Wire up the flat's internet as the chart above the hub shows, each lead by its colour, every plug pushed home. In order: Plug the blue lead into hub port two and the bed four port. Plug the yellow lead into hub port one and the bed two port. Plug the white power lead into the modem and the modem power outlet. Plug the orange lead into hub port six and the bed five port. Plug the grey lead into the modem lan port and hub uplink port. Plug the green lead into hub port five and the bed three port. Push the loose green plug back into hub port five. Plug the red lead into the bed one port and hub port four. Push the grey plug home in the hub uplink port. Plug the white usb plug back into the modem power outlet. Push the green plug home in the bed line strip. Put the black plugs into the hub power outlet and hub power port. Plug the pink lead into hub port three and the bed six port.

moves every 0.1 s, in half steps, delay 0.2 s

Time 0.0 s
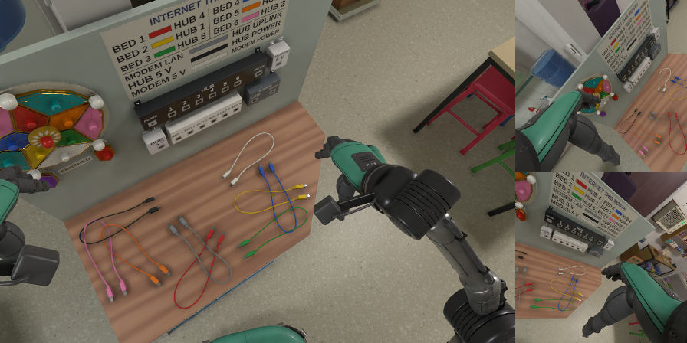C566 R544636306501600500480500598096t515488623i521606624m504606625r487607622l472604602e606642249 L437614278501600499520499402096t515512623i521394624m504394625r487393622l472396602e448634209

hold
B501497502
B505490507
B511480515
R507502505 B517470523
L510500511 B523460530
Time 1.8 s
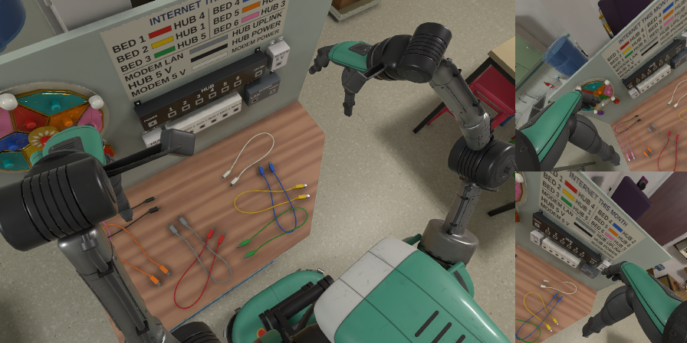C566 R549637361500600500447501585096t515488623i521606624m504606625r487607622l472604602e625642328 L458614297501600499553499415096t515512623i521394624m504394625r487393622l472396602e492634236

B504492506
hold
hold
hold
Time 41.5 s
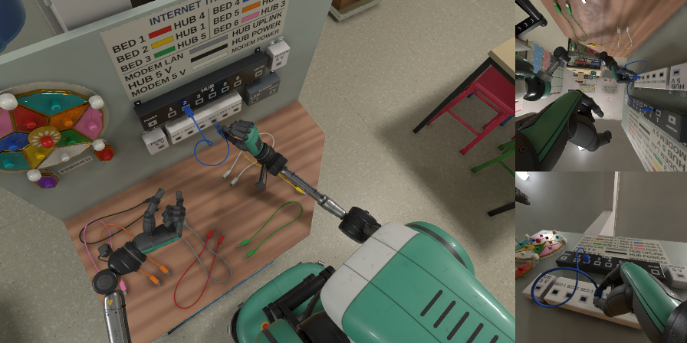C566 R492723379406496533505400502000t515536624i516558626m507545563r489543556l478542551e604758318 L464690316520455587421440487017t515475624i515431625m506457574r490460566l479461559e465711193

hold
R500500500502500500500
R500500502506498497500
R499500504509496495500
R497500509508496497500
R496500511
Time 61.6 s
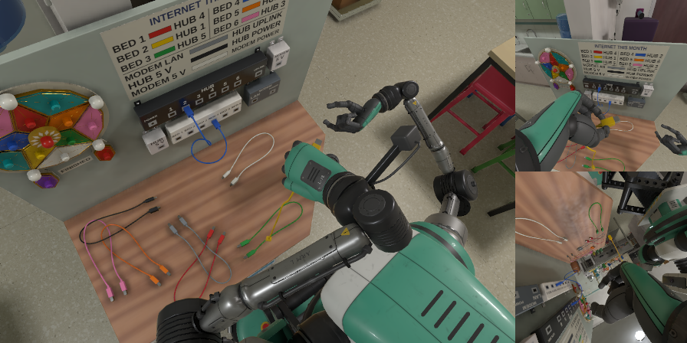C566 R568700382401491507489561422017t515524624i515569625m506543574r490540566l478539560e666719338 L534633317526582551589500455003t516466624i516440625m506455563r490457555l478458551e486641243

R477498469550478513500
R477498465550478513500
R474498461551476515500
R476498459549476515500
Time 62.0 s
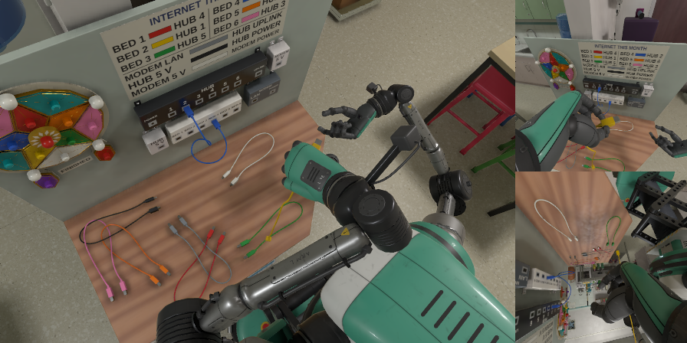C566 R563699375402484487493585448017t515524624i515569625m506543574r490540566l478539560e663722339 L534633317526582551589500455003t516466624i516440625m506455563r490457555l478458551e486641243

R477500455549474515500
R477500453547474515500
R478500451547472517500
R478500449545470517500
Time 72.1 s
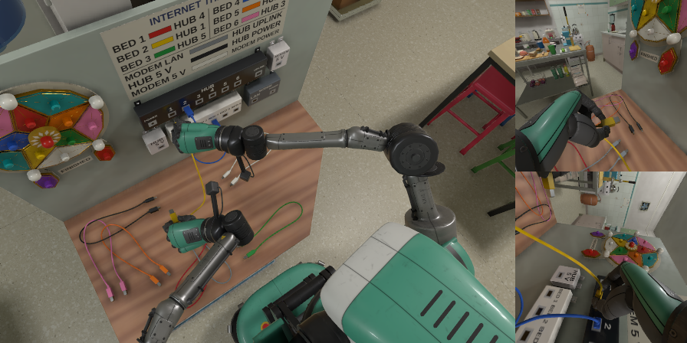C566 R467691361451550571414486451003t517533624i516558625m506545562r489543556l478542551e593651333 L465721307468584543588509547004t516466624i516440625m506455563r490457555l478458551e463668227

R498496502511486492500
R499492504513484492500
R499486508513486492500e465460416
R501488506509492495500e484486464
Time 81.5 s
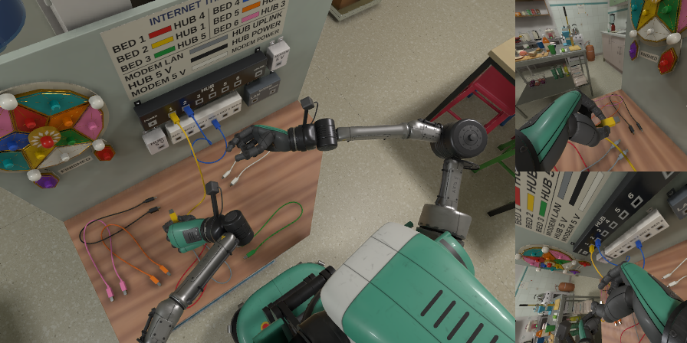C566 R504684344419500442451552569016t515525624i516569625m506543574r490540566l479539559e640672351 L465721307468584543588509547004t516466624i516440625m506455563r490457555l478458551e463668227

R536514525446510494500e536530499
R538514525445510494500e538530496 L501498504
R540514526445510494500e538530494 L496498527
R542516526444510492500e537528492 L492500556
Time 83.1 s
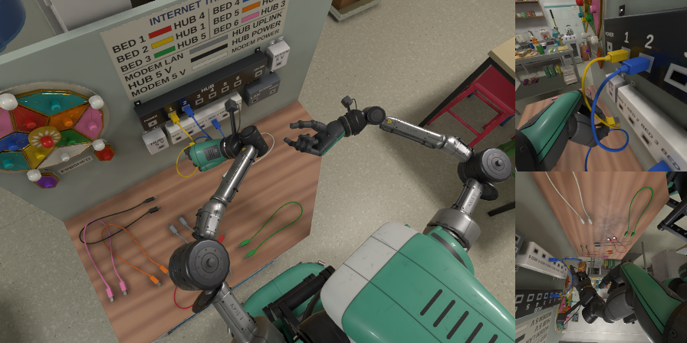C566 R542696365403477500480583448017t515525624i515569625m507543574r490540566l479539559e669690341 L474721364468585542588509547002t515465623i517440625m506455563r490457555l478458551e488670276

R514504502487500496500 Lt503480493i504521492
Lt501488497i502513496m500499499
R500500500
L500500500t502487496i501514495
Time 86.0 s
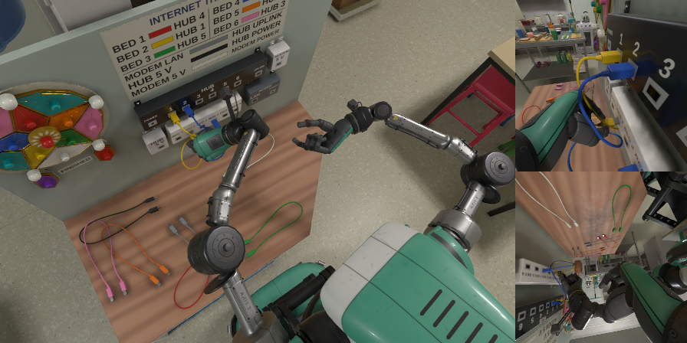C566 R546697366402481503483577438017t515525624i515569625m507543574r490540566l479539559e670691339 L473721369465583543578500563003t514465624i516440625m507455563r490457555l478458551e494675282

Lt502486495i502516495
Lt503482494i503519493
Lt504479492i504522491
Lt504477491i504524490
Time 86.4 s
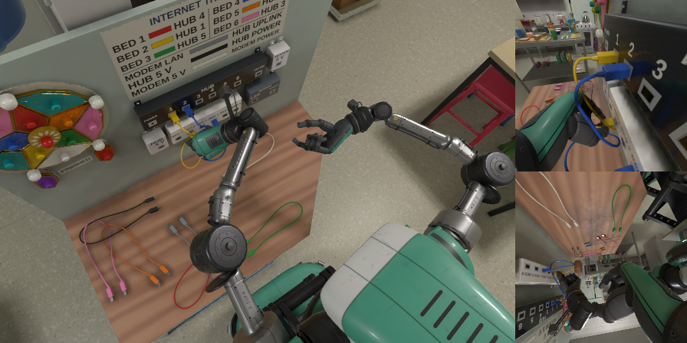C566 R546697366402481503483577438017t515525624i515569625m507543574r490540566l479539559e670691339 L473721370465583544578500563003t513465624i516440626m507455563r490457555l478458551e494675283

Lt504474489i503527487
L498500502t504472488i501530486
hold
hold
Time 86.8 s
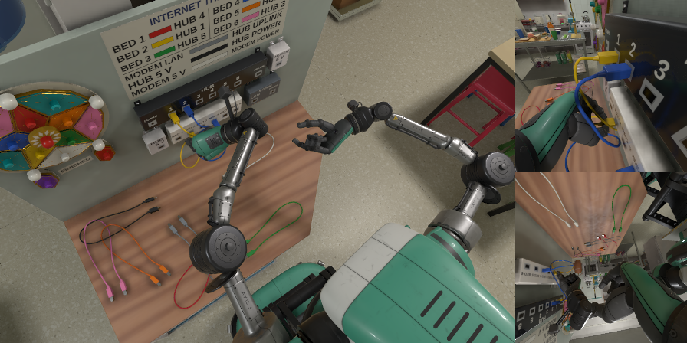C566 R546697366402481503483577439017t515525624i515569625m507543574r490540566l479539559e670691339 L472721369465583544577500563002t514464624i518440626m507454563r490457555l478458551e494675283

Li505530486
L500500500
hold
L500500502t507461479i508539477r500500501
L499498506t506466483i506535481r500499500
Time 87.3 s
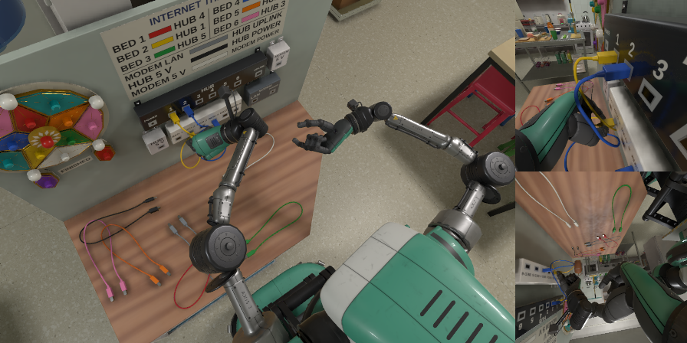C566 R545697366402481503483577438017t515525624i515569625m507543574r490540566l479539559e670691339 L472721370464583544578500563002t513465624i516440626m507454563r490457555l478458551e494675283

L498498510t506465482i507536480
L496500513t507462479i508539477
L496502515t508458476i509543473
L494502517
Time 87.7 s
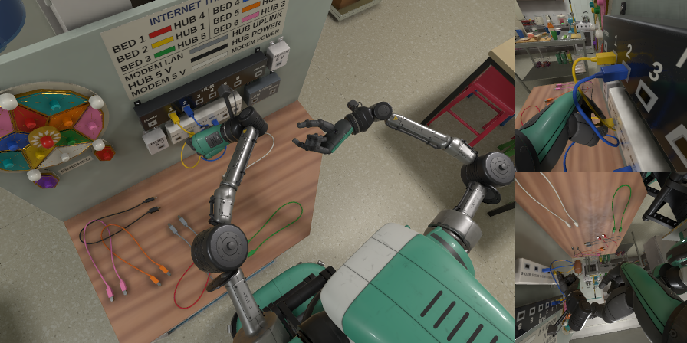C566 R546697366402481503483577439017t515525624i515569625m507543574r490540566l479539559e670691339 L472720370464583543577500563001t512463623i516440626m507454563r490457556l478458551e495676284

L495502519
L494500517
L492502517
hold
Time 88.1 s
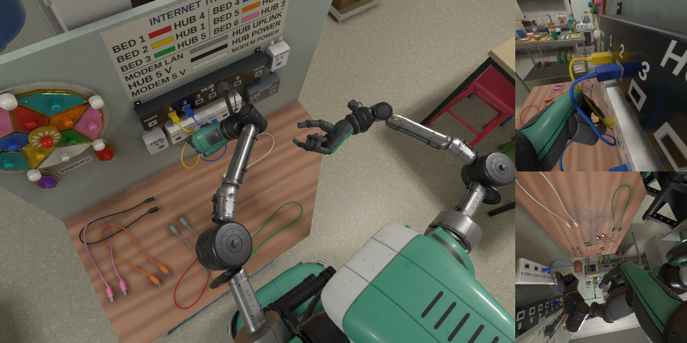C566 R546697365402481503483577439017t515525624i515569625m507543574r490540566l479539559e670691339 L472720372464583543577500564000t510459622i515436626m507454563r490457556l478458551e498677285

hold
hold
L491504518
L491506520
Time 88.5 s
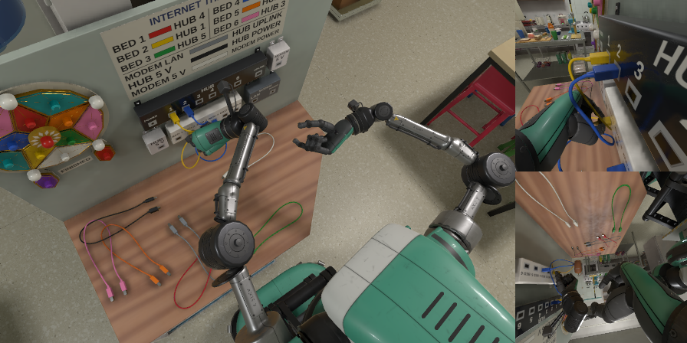C566 R546697365402481503483577439017t515525624i515569625m507543574r490540566l479539559e670691339 L472720372464583543577500564000t509458622i515435626m507454563r490457556l478458551e498677286

L491506520
hold
hold
Lt513467479i511550471
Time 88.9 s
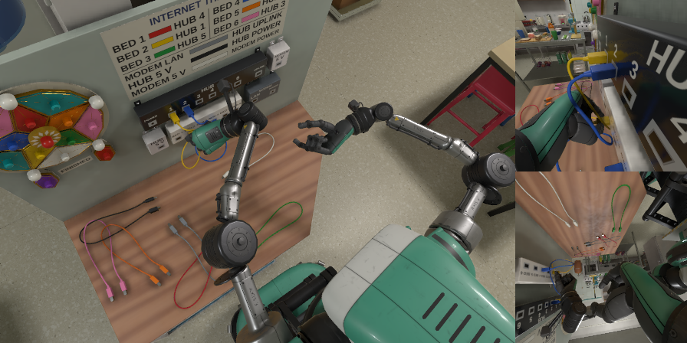C566 R546697365402480503483577439017t515525624i515569625m507543574r490540566l479539559e670691339 L472720373464583543577500564000t507456621i515433626m507454563r490457556l478458551e500678287

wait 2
L494504503
L499502494t513468482i510548475
L499502494t510478489i508541481m500500502r500501502l500501501
Lt507497499i503520494m500502507r500502506l501502505
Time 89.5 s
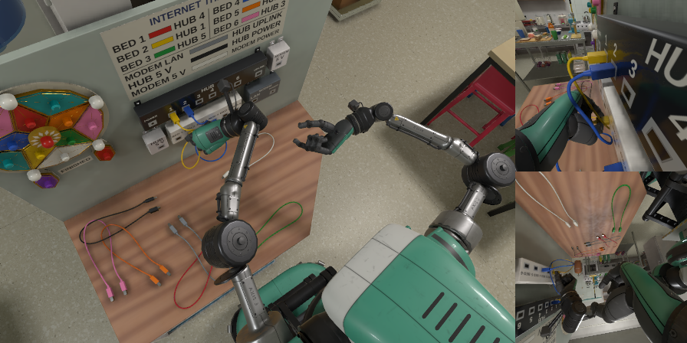C566 R546697366402481503483577439017t515525624i515569625m507543574r490540566l479539559e670691339 L472720373464583543577500564000t508456621i515433626m507454563r490457556l478458551e498677285

Lt506512503i500503499m500501507r500504507l501503506
Lt506513502i499500499r500502507l501501505
Lt506511502m500500502r500501505
Li500499500m500500502l500500502
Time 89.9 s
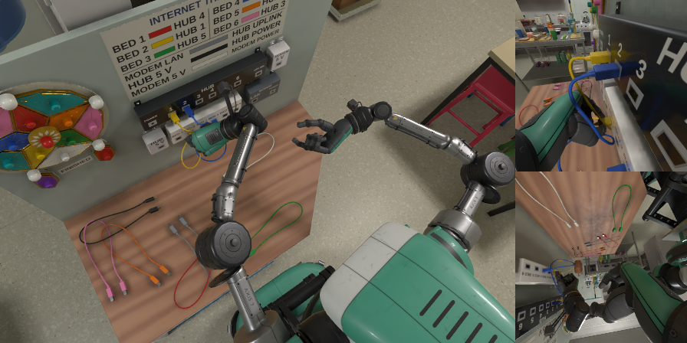C566 R545697366402481503483577439017t515525624i515569625m507543574r490540566l479539559e670691339 L472721372464583544577500563004t513465623i515436626m507456569r490460562l479461556e497677285

Lt500501500m500500502l500500502
L502496498m500500502
L507488493m499500502l500500501
L512478486i500502499
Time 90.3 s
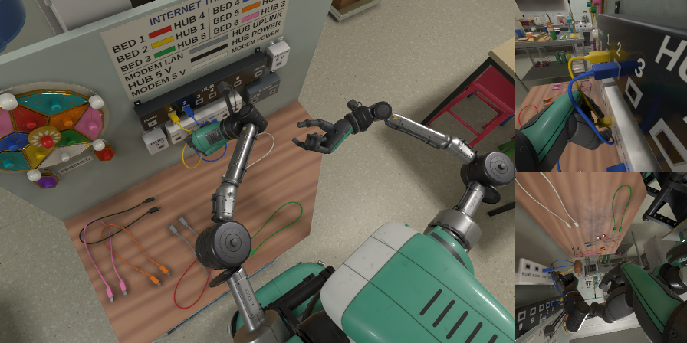C566 R545697366402481503483577438017t515525624i515569625m507543574r490540566l479539559e670691339 L472721373465583544578500563013t516473625i515434626m507456572r490460566l478461558e497677285

L517464477m500500502
L522456470t500499500
L525446466
L529442461
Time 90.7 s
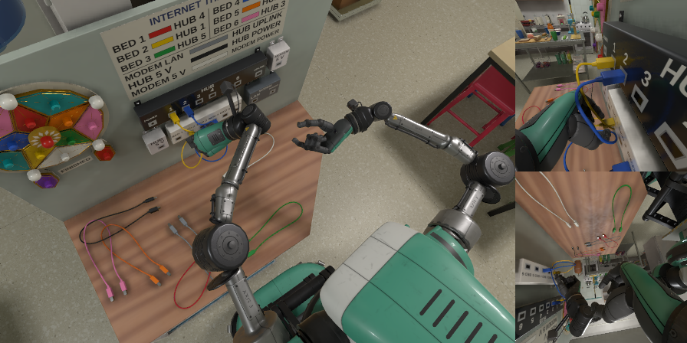C566 R545698366402481503483577438017t515525624i515569625m507543574r490540566l479539559e670691339 L475715369465583544578500563011t515472624i515435625m506456574r490460566l478461559e494673282

L530438459
R499504496 L534438458
R495522481496500501500 L539444462500506498500
R489538465490502501500 L546458471501514494500
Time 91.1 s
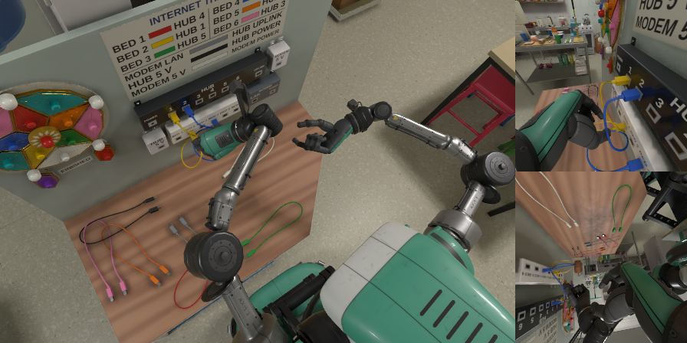C566 R545698366402481503483577438017t515525624i515569625m507543574r490540566l479539559e670691339 L481703361465582544578500563010t515471624i515436625m507456574r490460566l478461559e492665276

R480530461474504504500 L551480492504530487500e482482474
R473508466457506509500 L555498516508542483500e478492475
R468494476447508508500 L552508535511550482500
R470488486444510506500 L549510545514552484500
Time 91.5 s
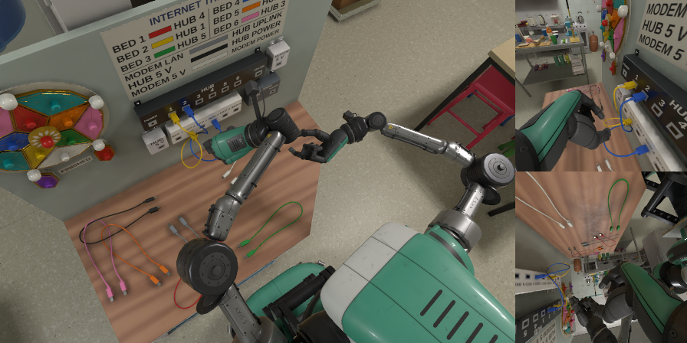C566 R542703360402479507480568429017t515525624i515569625m507543574r490540566l479539559e670693339 L492696358477583551586494550010t515471624i515436625m507456574r490460566l478461559e488662271

R471490492444510504500 L548502549518552485500
R471494496444510504500 L546494550524552486500
R472500500444512502500 L542484548528550488500e469520480
R472504504445514500500 L535476545531550491500t500504500i500495500e471518480
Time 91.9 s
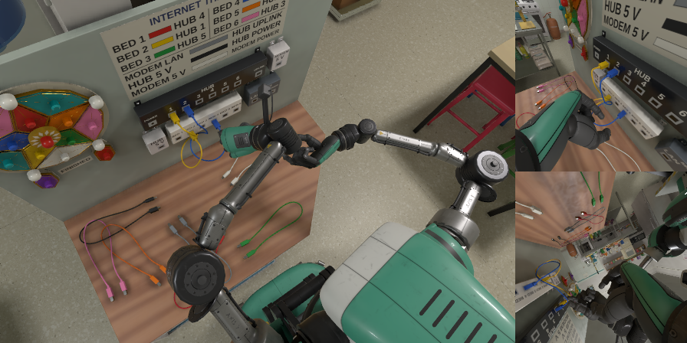C566 R536701358404481523472534410017t515525624i515569625m507543574r490540566l479539559e667694342 L503697368507578563597480515010t515471624i515436625m507456574r490460566l478461559e482666268

R473508506445514498500 L530464540534548495500t500505500
R473516508445512496500 L524458537538544496500i500496501
R472520512445512496500 L515448532542540500500
R474526514446514494500 L506442523545538503500
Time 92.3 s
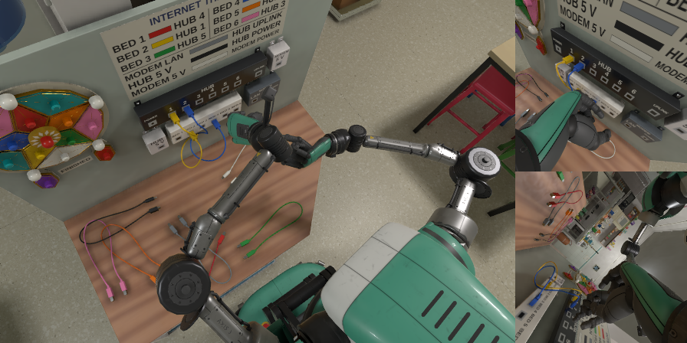C566 R530703359407494537463496407017t515525624i515569625m507543574r490540566l479539559e664696345 L512690377534561571594476476016t515475624i515432625m507456574r490460566l478461559e476670264

R474532514446516492500 L494434515548534507500
R474536512446516492500 L487430506548530511500e469520466
R474542512446514490500e477522511 L477428497551526515500e470522464
R476546514448514488500e479524509 L468430491551522517500e470530464
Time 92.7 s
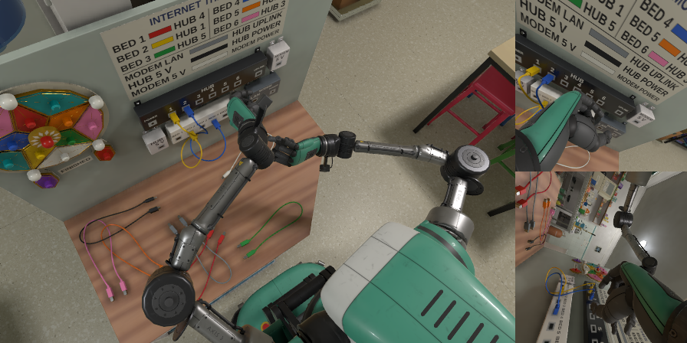C566 R524710363412515545453463420017t515525624i515569625m507543574r490540566l479539559e659701347 L513677382552539576584492447018t515476624i515431626m507456574r490460566l478461559e470675258

R478544513448516488500e479532507 L463430479552516521500e474538463
R478554513448516488500e478556503 L457438472552512523500e473550468
R477554511447516486500 L452440465551508527500
R479556509447516486500 L449446459549504529500
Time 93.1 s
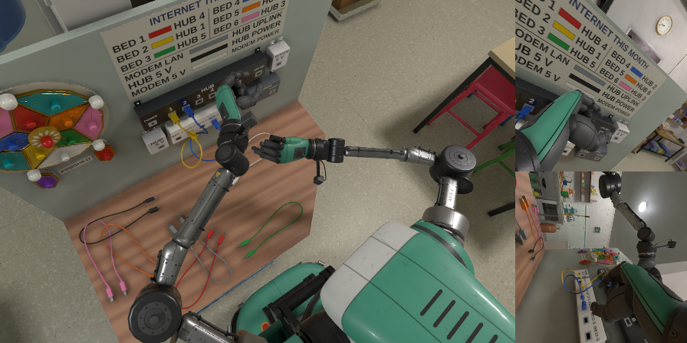C566 R520721365419540543441441445017t515525624i515569625m507543574r490540566l479539559e655708349 L507662379559519578575524438018t515476624i515431626m507456574r490460566l478461559e465682251

R483558509447516486500 L448452451549502531500
R485560510447518484500 L447460445547498533500
R485560508449518483500 L449468441544496536500
R484560504449516483500 L450476439542494538500
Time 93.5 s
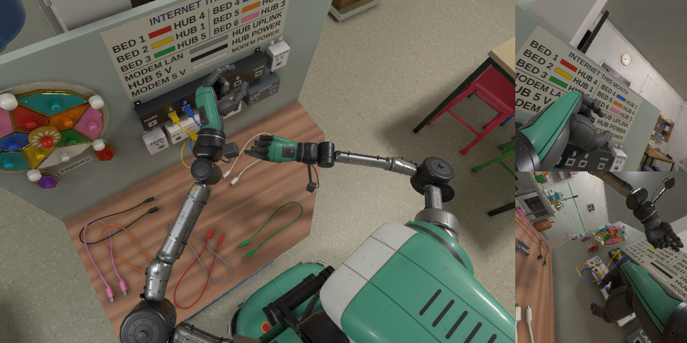C566 R516734366429563532430433477017t515525624i515569625m507543574r490540566l479539559e648726346 L497650370559505581563560450018t515476624i515431626m507456574r490460566l478461559e461697245

R486558502449516483500 L452484438540492540500
R488556500449518481500 L454492438539490543500
R490554498451518481500 L458502438535488545500
R489550496451518481500 L462510437533488546500
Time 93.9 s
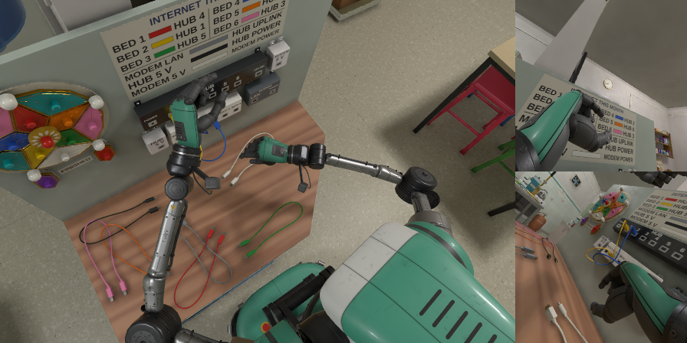C566 R513748367441580512421440511017t515525624i515569625m507543574r490540566l479539559e642735343 L487645357555498584543587474018t515476624i515431626m507456574r490460566l478461559e462715242

R489546496451518481500 L466518436529488546500e523560490
R491542493449518481500 L469526440526490549500e518548487
R493538493449518481500 L471534442522490551500e511532478
R493534491451518481500 L472540446518490552500e504522473
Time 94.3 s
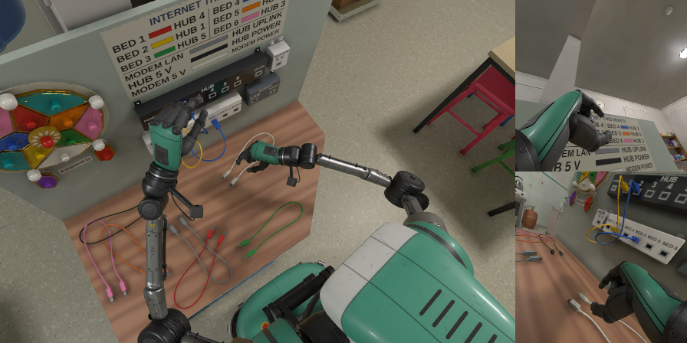C566 R511759365453587488417461540017t515525624i515569625m507543574r490540566l479539559e635738342 L480648344548498588511599497018t515476624i515431626m507456574r490460566l478461559e466727239

R493524493455516485500 L472546448514490554500e499512466
R493520493461516486500 L472554448508490555500e496504460
R488518504472512490500 L470560448504492556500e493496455
R483516511483508492500 L466566450500492557500
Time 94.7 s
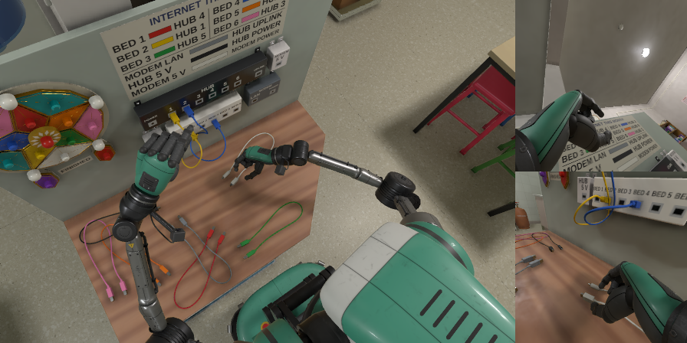C566 R510765362460584463421489560017t515525624i515569625m507543574r490540566l479539559e629740342 L475657333541505591472596507018t515476624i515431626m507456574r490460566l478461559e466730231

R487510510491504495500 L460574451494492555500
L458576450490494556500
R500500500 L453576444486494555500
L449576443482494553500
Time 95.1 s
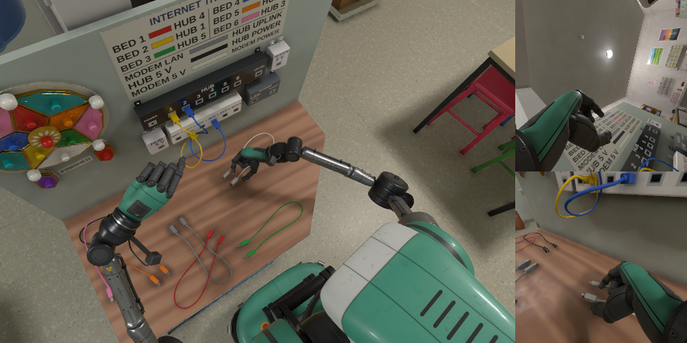C566 R507768364462581455424500565017t515525624i515569625m507543574r490540566l479539559e624740342 L467672322530521593436577504018t515476624i515431626m507456574r490460566l478461559e464727220

L449572443477496548500
L449562445476496540500
L456550452478496532500
L466538463482496525500e500478472
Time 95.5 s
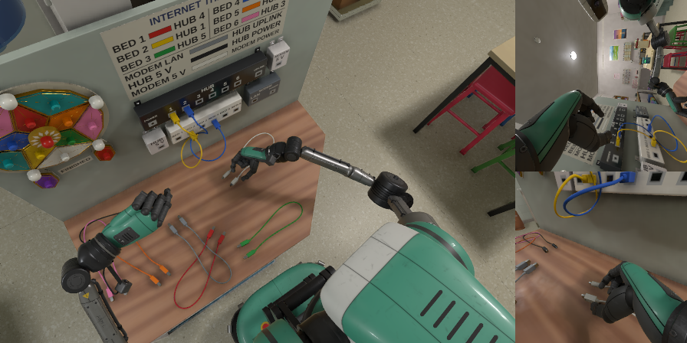C566 R508768363462581455424500565017t515525624i515569625m507543574r490540566l479539559e625740342 L456688310516542590413548493018t515476624i515431626m507456574r490460566l478461559e463720208

L481520479
L493506493495500505500
hold
hold
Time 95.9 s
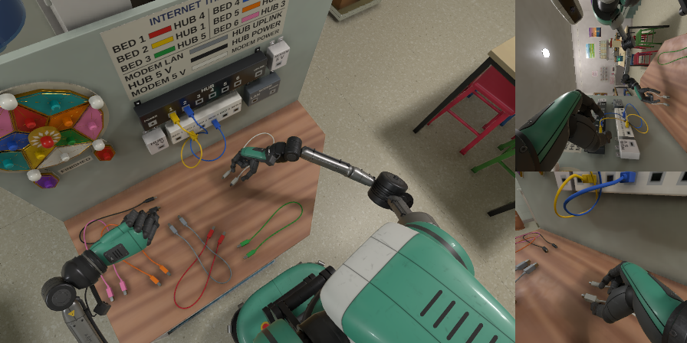C566 R508768363462581456424500565017t515525624i515569625m507543574r490540566l479539559e625740342 L450695303507552585407535486018t515476624i515431626m507456574r490460566l478461559e463717204

hold
R501510494502500500500
R500520490504500497500
R498526488503500495500
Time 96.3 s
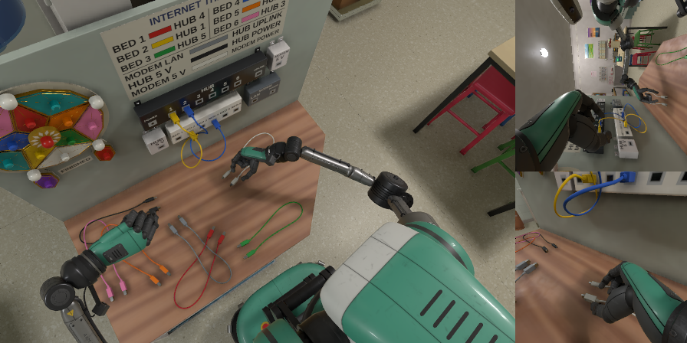C566 R508769363462581456424500565017t515525624i515569625m507543574r490540566l479539559e625740342 L450695304507553585407534486018t515476624i515431626m507456574r490460566l478461559e463717204

R494522489503500495500
R493520491
R495514491t500503500i500499500
R497508494t500505500i500497500
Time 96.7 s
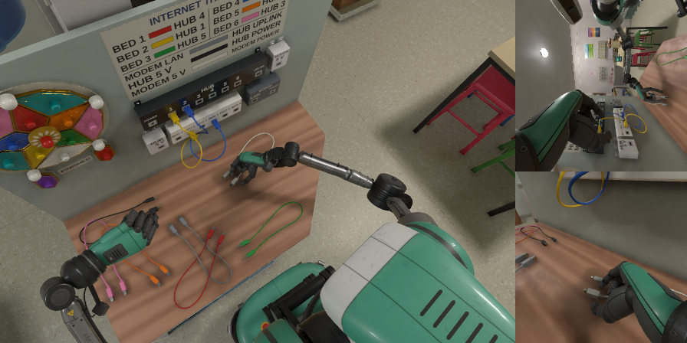C566 R507774361465583458424500565017t515525624i515569625m507543574r490540566l479539559e624742341 L450695304507553585407534486018t515476624i515431626m507456574r490460566l478461559e463717204

hold
Rt499505500i500497500
Rt499505500i500497500
Ri500496501
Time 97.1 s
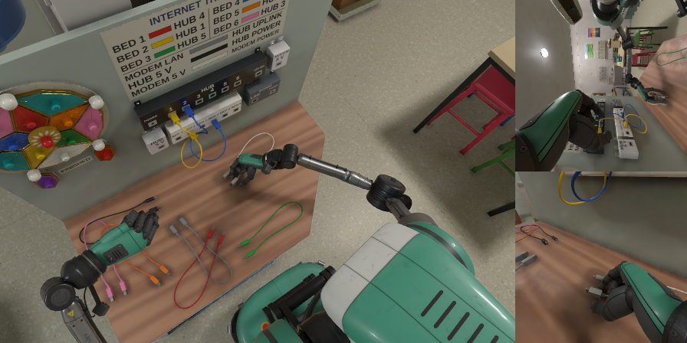C566 R507774360464583458424500565012t516528625i515567625m507543574r490540566l479539559e624742341 L450695304507553585407534486018t515476624i515431626m507456574r490460566l478461559e463717204

Rt499505500
Rt498506500i500495500
Rt499505500i501493500
Rt499506500i501493500
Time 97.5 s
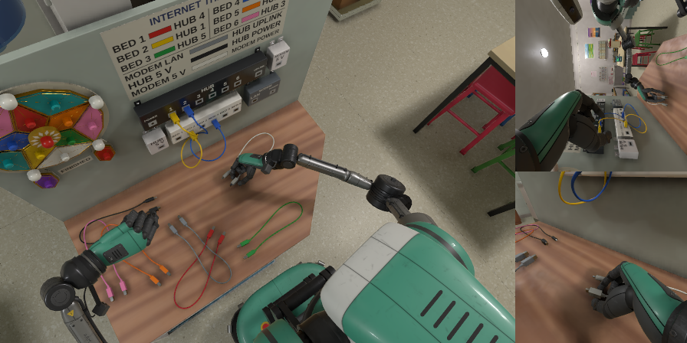C566 R506774360464583458424500565006t516533625i515563626m507543574r490540566l479539559e624742341 L450695304507553585407534486018t515476624i515431626m507456574r490460566l478461559e463717204

Rt499506500i501494500
Rt499507498i501493498
Rt500518493i503483493m500500498r500501498l500500498
Rt502528487i505473487m500500497r500500497
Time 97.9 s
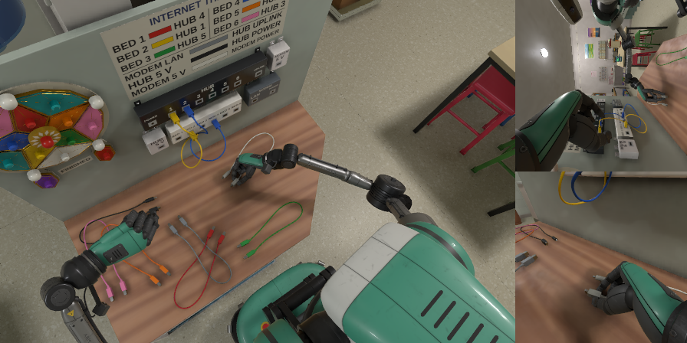C566 R507774360464583458424500565001t517535626i516559627m506543574r490540566l479539559e624742341 L450695304507553585407534486018t515476624i515431626m507456574r490460566l478461559e463717204

Rt502531485i505471485m500500497l501500497
Rt502531485i505471485m500500497r500500497
R502500498t502530486m500500497r500500497l501501498
R511486482495502497500m500500497l500500498
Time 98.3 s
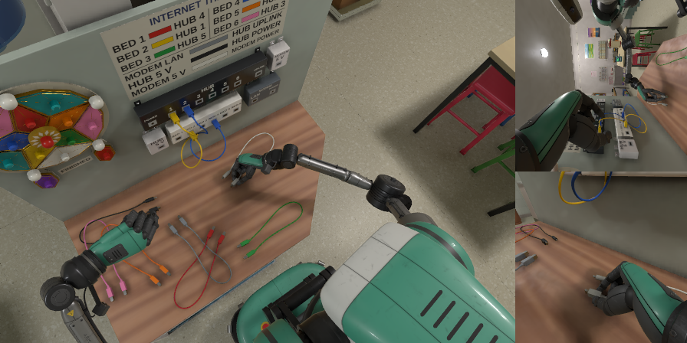C566 R506774360464583458424500565000t517536624i516557626m507544571r490540563l479539557e624742341 L450695304507553585407534486018t515476624i515431626m507456574r490460566l478461559e463717204

R525470464487502492500t502527488i505473487m500500497r500500497l500500498
R532460455473504484500t501519493i503481492m500500497l500500498
R533460453462504475500t501520492i503480491m500500497r500501497l500501498 L502498498
R533458453455504472500t501523491i504477490m500500497l500501498
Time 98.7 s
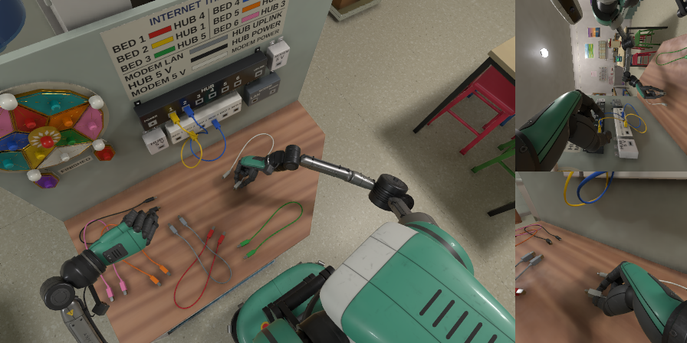C566 R511770354468581451425511566000t516536625i516557626m507544567r490540560l479540554e626741342 L450695304507553585407534486018t515476624i515431626m507456574r490460566l478461559e463717204

R533456453452504475500t502526489i505474488r500501498l500501498
R533452453450506475500t503529487i506471486m500501498r500501498
R532450455450506477500t503530486i505470485l500501499
R530448457448504479500r500501499
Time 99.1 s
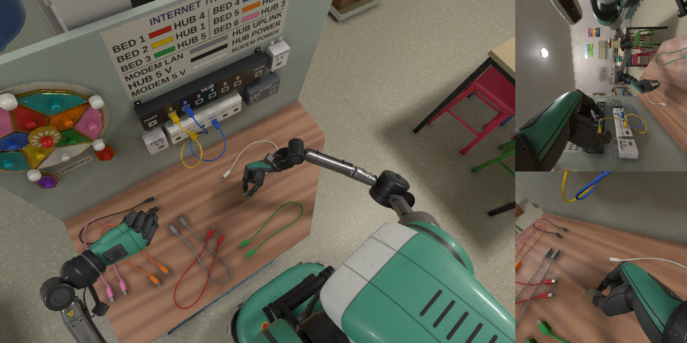C566 R518760343479565427433545560000t516537624i516558626m507544564r490541557l478541552e625739343 L450695304507553585407534486018t515476624i515431626m507456574r490460566l478461559e463717204

R530446457446504480500r500502499
R528444459447504482500
R527442462447504484500
R525440466445504486500e506502499
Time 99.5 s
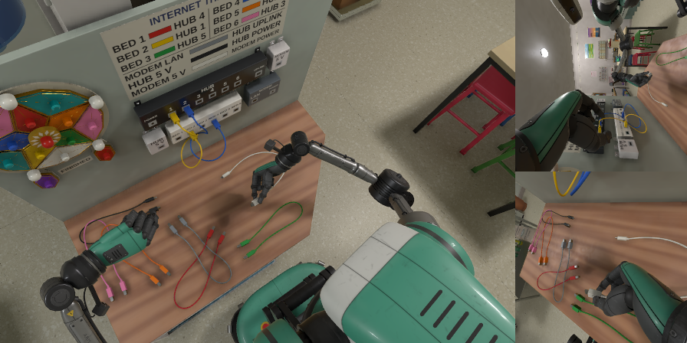C566 R524748334483538409444572541000t516537624i516558626m507545563r490543556l478542551e625738344 L450695304507553585407534486018t515476624i515431626m507456574r490460566l478461559e463717204

R524436470446506488500
R520434473444506490500
R518432475444506492500
R517428479448506494500
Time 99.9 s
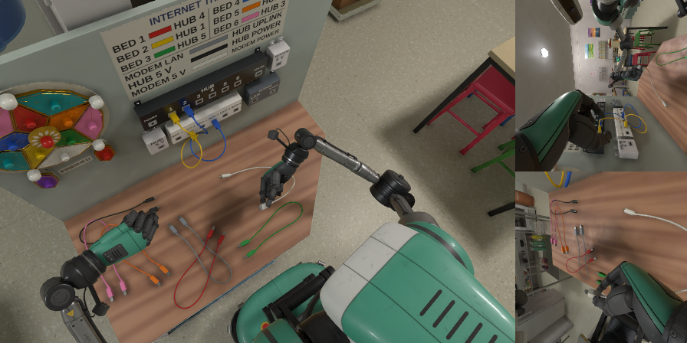C566 R529734327480502402452587512000t516537624i516558626m507545563r490543556l478542551e627739343 L450695304507553585407534486018t515476624i515431626m507456574r490460566l478461559e463717204

R515420481455508497500
R512402486472516500500
R511384490488524500500
R508372497498530500500t503527488i504473487
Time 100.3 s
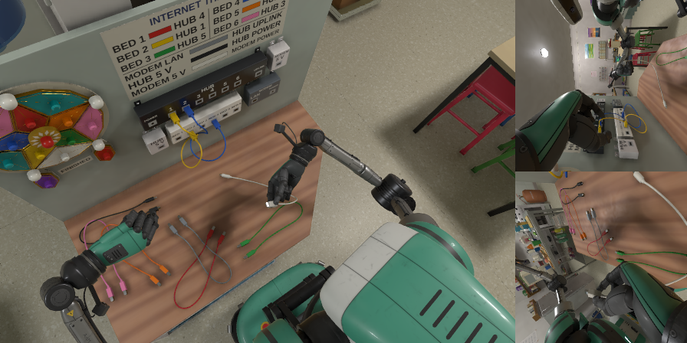C566 R531716323472474408455588489000t516537624i516558626m507545563r490543556l478542551e629741341 L450695304507553585407534486018t515476624i515431626m507456574r490460566l478461559e463717204

R502374502500530500500t504528487i505471486
R497376509500528500500t504530487i505470485
R494380513498528500500
R492386513498528502500
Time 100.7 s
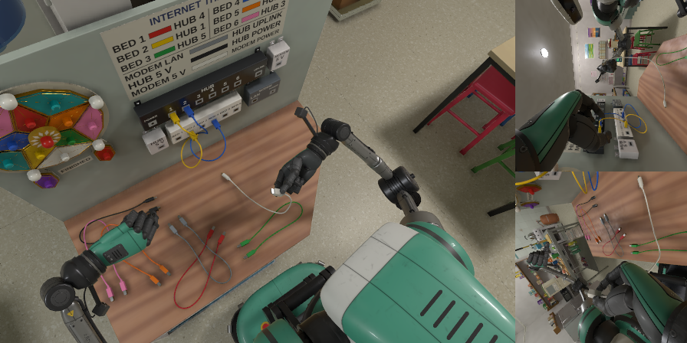C566 R531690324453474416454589498000t516537624i516558626m507545563r490543556l478542551e631732347 L450695303507553585407534486018t515476624i515431626m507456574r490460566l478461559e463717204

R492392515500526502500
R491396518500524500500
R489402518498524500500
R488410516498522500500
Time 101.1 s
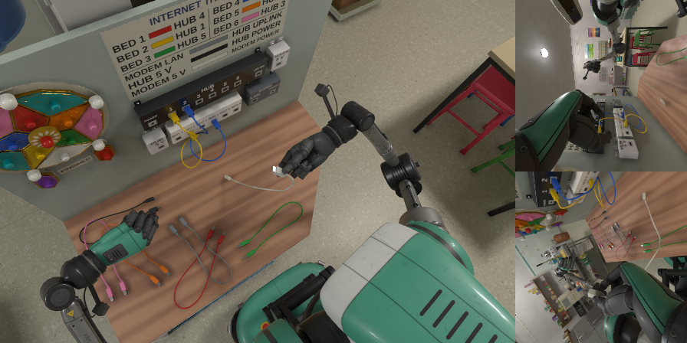C566 R529667328438474426454588507000t516537625i516558626m507545563r490543556l478542551e627719353 L450695304507553585407534486018t515476624i515431626m507456574r490460566l478461559e463717204

R490416516500522500500
R491422518500520500500
R492428515500518502500
R492436513500516502500t504526488i505473487
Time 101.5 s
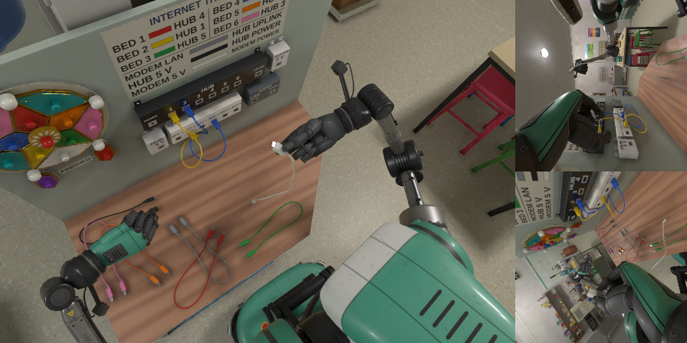C566 R526649332427473437455588514000t516537625i516558626m507545563r490543556l478542551e623706356 L450695304507553585407534486018t515476624i515431626m507456574r490460566l478461559e463717204

R492440513500516500500t503518493i503481492m500501499l500500499
R492444513498514500500t502514495i502485494
R494450511498512500500
R493458509500510500500i503485495
